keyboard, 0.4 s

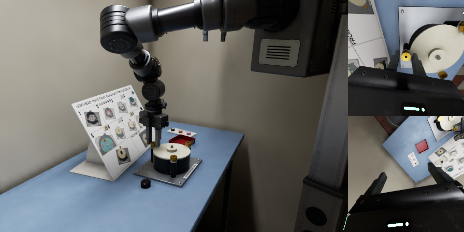R 183 -10 1178, 0 100 0, -76 0 -65, 110. L -71 385 905, -1 100 0, 80 1 -60, 32. Base. Camera 479, 1 29 96, 100 -2 0

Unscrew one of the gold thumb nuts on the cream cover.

L> e32 x32
